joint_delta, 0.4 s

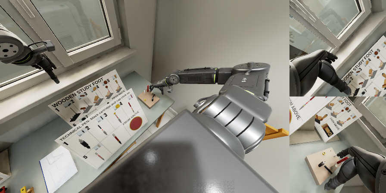R joints 0 82 -33 106 83 -25 -16, 416 -377 131, 0 1 -100, 86 52 0, 81, tips 13 -9 103, 20 85 106, 5 88 105, -8 34 55, -18 33 50. L joints 123 29 -112 101 81 -67 74, 564 75 442, 0 0 -100, -100 0 0, 81, tips 13 10 103, 18 -89 104, 3 -90 105, -11 -90 102, -24 -88 86. Torso joints 791. Base. Head -36 55. Camera 111 -44 710, 46 -33 -82, -59 -81 0

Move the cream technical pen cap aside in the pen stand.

R500500500500500500500465t500524501i500487500m500480500l501500500 B500500500
